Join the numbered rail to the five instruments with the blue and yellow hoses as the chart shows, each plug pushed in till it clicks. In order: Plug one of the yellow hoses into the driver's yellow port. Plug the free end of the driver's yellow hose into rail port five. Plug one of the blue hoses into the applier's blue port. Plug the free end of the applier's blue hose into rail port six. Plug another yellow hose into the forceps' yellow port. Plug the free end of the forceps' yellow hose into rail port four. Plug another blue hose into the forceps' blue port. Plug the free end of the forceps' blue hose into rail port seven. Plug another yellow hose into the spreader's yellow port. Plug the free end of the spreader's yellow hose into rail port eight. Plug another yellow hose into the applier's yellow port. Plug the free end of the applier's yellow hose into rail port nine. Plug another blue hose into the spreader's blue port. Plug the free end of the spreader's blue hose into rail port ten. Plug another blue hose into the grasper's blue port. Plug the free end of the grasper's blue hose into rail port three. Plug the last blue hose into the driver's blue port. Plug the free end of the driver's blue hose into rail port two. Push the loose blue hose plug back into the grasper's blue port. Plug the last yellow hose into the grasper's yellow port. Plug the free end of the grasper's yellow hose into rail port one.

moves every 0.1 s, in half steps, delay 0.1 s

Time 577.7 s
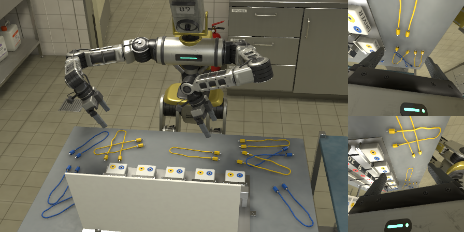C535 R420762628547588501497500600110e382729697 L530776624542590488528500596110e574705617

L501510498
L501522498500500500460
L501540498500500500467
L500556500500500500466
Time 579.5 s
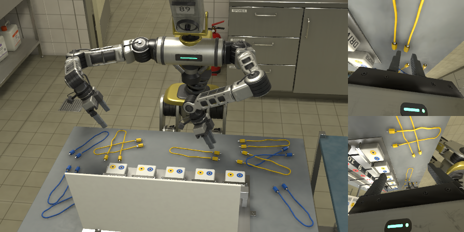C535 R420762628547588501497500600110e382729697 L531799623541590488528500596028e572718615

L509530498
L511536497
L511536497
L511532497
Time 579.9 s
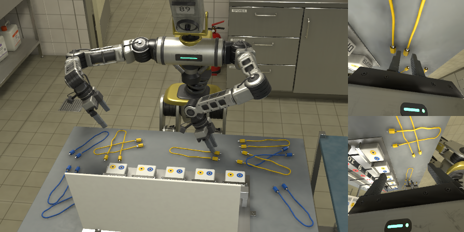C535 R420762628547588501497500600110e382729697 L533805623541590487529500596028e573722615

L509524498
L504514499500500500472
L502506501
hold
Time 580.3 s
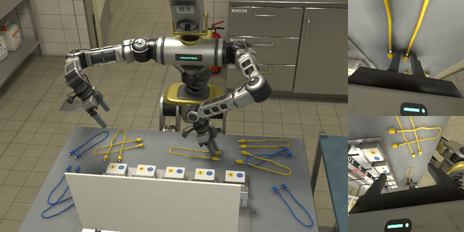C535 R420762628547588501497500600110e382729697 L535809622541590487529500596017e573724615

hold
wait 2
L502498499
L501486498
L499464498
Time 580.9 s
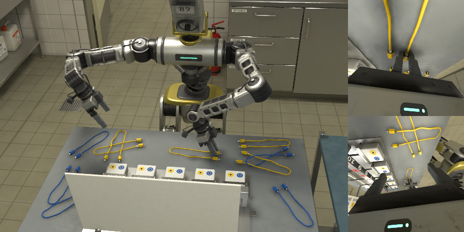C535 R420762628547588501497500600110e382729697 L535809622541590487529500596015e573723615

L495446495
L493432488499500502500
L488426482496498507500
L482438475490492516500
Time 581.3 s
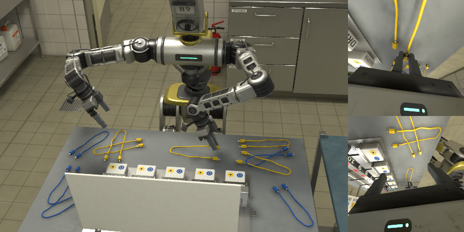C535 R420762628547588501497500600110e382729697 L533796620540591487529502596015e577714616

L476458467485488527500
L471480460479484540500
L468496455477480550500e556502516
L470504455478478554500
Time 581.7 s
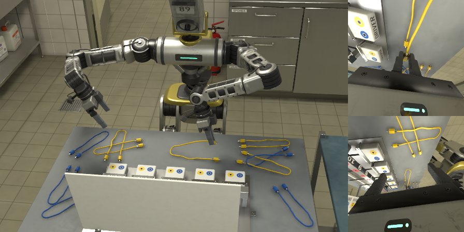C535 R420762628548588501497500600110e382729697 L528788613519596478516520597015e587712619

L473506454480478555500
L475504452483478558500
L478502451486478561500
L480500449490480562500
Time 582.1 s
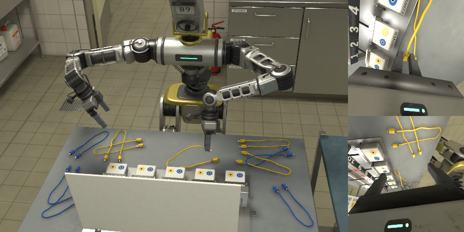C535 R420762628548588501497500600110e382729697 L522789602483592464487534593015e603720625

L482498450492482562500
L481496447496482565500e552542540
L482496448500484564500
L485496453503488561500
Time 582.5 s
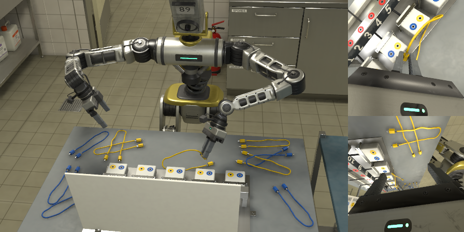C535 R420762628547588501497500600110e382729697 L518788592452576457462527589015e612727631

L487498455504490557500
L489502462503494546500
L493508471502496532500
L496512484502498517500
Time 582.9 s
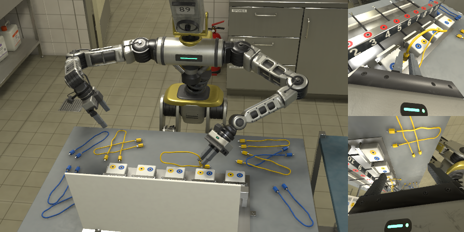C535 R420762628547588501497500600110e382729697 L515788582427551454448504586015e616739637

L498514493500498506500
L501512498
L500508500
hold
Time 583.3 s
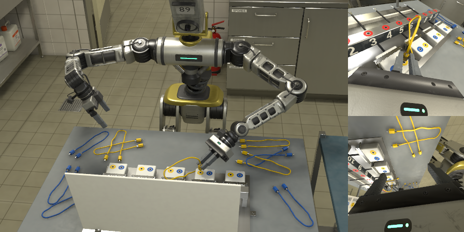C535 R420762628547588501497500600110e382729697 L515791580425547453447501585015e616742638

hold
hold
L500502500499500504500
L500504500498500508500e503524513
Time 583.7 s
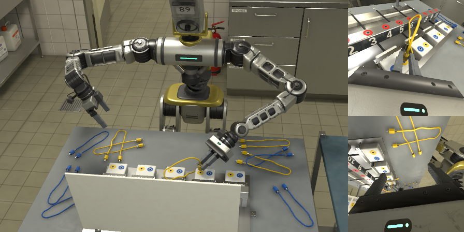C535 R420762628547588501497500600110e382729697 L514791580425546453447501585015e616742638

L500506500498500508500e502528515
L500508500498500506500e503522513
L500510500
L500512500
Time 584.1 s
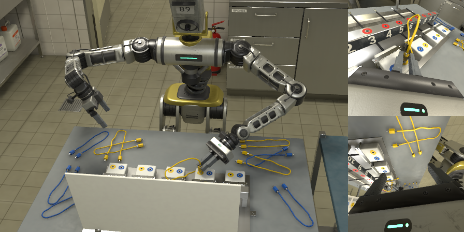C535 R420762628547588501497500600110e382729697 L515793580423543453447499585015e616747641

L501512498
L500516500
L500518500
L500520500
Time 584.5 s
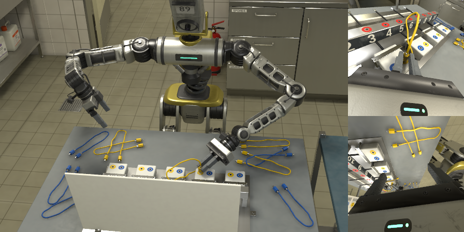C535 R420762628547588501497500600110e382729697 L515794580422542452448500585015e616748641

L500522500502498499500
L500526500
L500530500
L500534500e492514500
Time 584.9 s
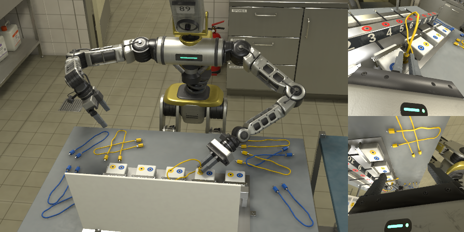C535 R420762628547588501497500600110e382729697 L515795580422540452447500585015e616750642

L502530501e495514503
L502534501e494512500
L501502498500500500500
hold
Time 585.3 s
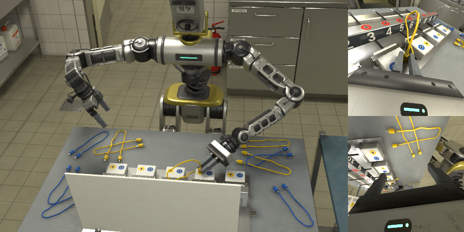C535 R420762628547588501497500600110e382729697 L515795580422539452447500585015e616752643

hold
hold
hold
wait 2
L501506498
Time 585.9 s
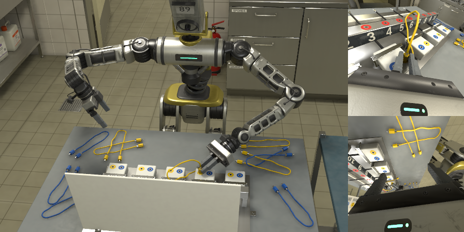C535 R420762628547588501497500600110e382729697 L515795580422539452447500585015e616752643

L501510498
hold
hold
L501508498
L501506498502500499513
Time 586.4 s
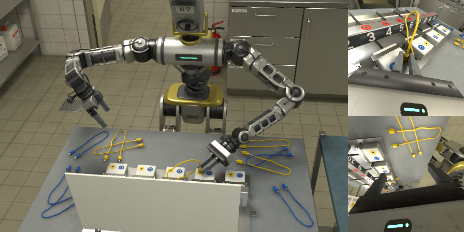C535 R420762628547588501497500600110e382729697 L515795580421539452448500585015e616752643

hold
hold
hold
L501498502
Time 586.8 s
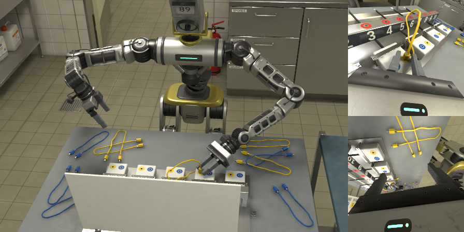C535 R420762628547588501497500600110e382729697 L515796580422540452447499585028e616751643

L507496506
L516492510501500498500
L524488519502500494500
L528486526505502487500
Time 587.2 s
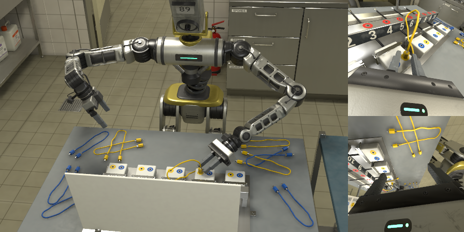C535 R420762628547588501497500600110e382729697 L517795582422541452447500585028e618750644

L521488532513504474500
L511492536518506463500
L501498537522508454500
L495502536526508449500
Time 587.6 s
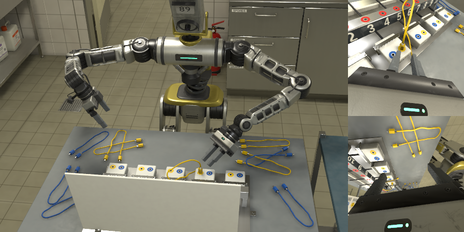C535 R420762628547588501497500600110e382729697 L521792590435565462451502587028e620736640

L490502537529510445500
L490500539529512445500
L490496539525510451500
L491496535523508458500
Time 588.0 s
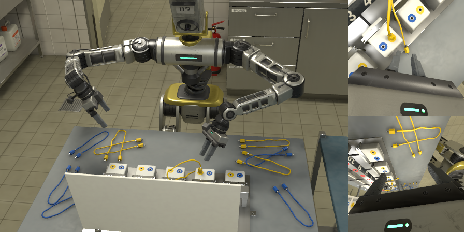C535 R420762628547588501497500600110e382729697 L519792599464592482459502591028e607729628

L491496529518506472500
L490496522511504482500
L492496514
L494498509
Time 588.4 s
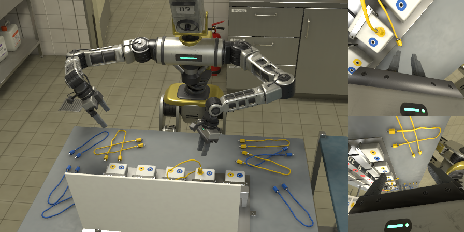C535 R420762628547588501497500600110e382729697 L517791604478597491462500593028e599726623

hold
hold
hold
L499502496499492496500
L496506493500480492500
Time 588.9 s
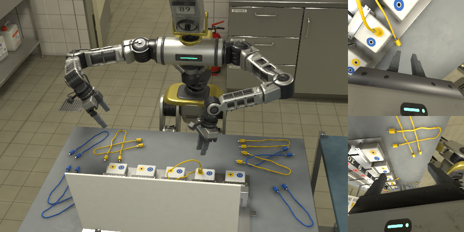C535 R420762628547588501497500600110e382729697 L517791604479597491461500592028e598726622

L491512487500464485500
L488516482499450481500
L487516478495444480500
L489518479493442480500e429498480
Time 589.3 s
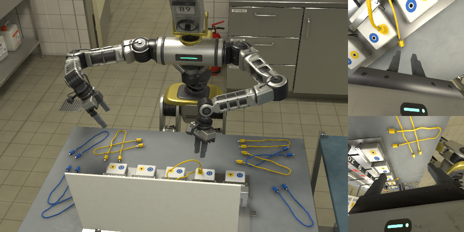C535 R420762628547588501497500600110e382729697 L515794601494599486436507576028e586726618

L489520479493444480500
L489522481492452483500
L494528484493468488500
L499530487495482495500
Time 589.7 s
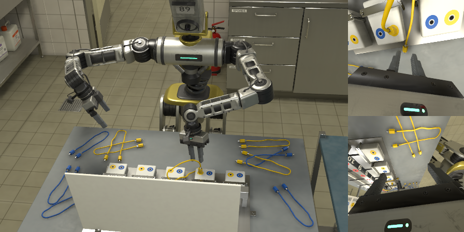C535 R420762628547588501497500600110e382729697 L512799596514597482414521546028e573728615

L502532492499492498500
L503532495
L503524495
L503514497499500502472
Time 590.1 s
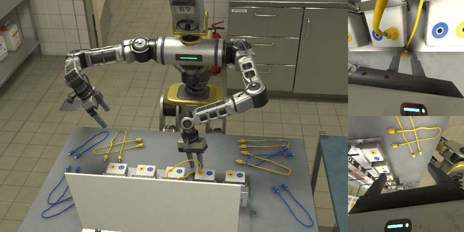C535 R420762628547588501497500600110e382729697 L513806594517597482412523541028e571731615

L501506498
L500502500
hold
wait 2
L500494500
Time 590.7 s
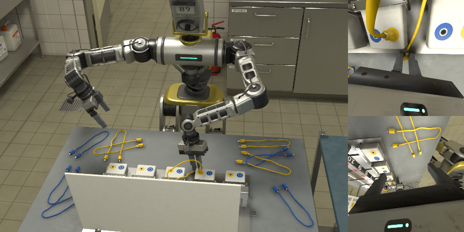C535 R420762628547588501497500600110e382729697 L513807594517597482411523540015e572732615

L499484502500502500500
L501464504501506504500
L504446507501512511500
L514428510504520517500
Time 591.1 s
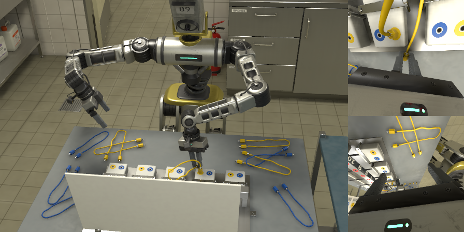C535 R420762628547588501497500600110e382729697 L513800595512597481413519545015e576728616

L524418510504528524500
L539422502505534530500
L550432490504538534500
L556448467501540535500
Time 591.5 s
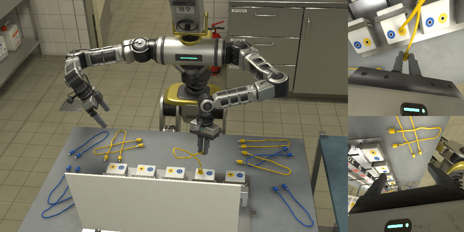C535 R420762628548588501497500600110e382729697 L520784596490598483422502563015e592723620

L554466442499540537500
L541482422496538538500
L522490407492538537500
L495494400486538538500
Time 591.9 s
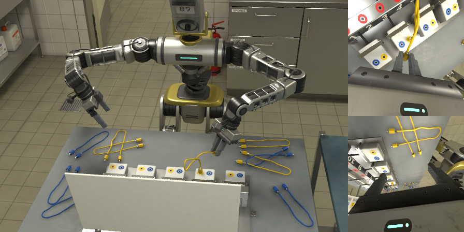C535 R420762628547588501497500600110e382729697 L530777579455589491450483585015e611727630

L466496400484536539500
L441494408483534541500
L421494422481534541500
L403494444477532542500
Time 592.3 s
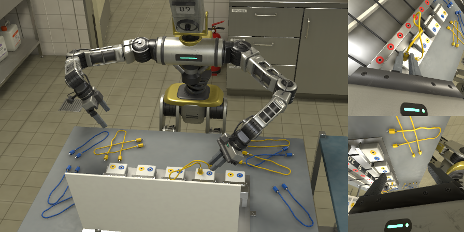C535 R420762628547588501497500600110e382729697 L522776561431572496476482595015e601734625

L391494466475528541500
L396498488478524538500
L407506501481520532500
L433516505486514523500
